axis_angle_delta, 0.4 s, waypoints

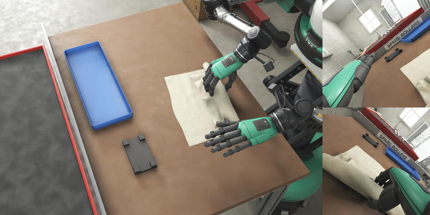R 472 -10 31, 12 0 -99, 99 0 12, 39, tips 17 17 125, 21 72 126, 3 70 126, -13 67 121, -27 64 109. L 557 223 73, 47 -4 -88, -88 7 -47, 29, tips 56 -104 74, 27 -143 97, 4 -154 102, -18 -145 97, -40 -123 85. Base. Camera 943 646 948, -23 -57 -79, -93 37 0

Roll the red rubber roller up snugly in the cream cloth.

right position: -0.1 0.0 -0.2; rotation: 0.00 0.00 1.00 3.0; gripper: 2.4; thumb: 0.0 2.7 -0.6; index: 0.0 -1.5 -0.4; middle: 0.1 -0.8 -0.3; ring: 0.1 -0.3 0.0; little: 0.0 0.0 0.0
left position: 0.0 0.0 0.0; gripper: 3.0; thumb: 0.0 0.0 0.0; index: 0.0 0.0 0.0; ring: 0.0 0.1 0.1; little: 0.0 0.0 0.0
base: 0.0 0.0 0.0
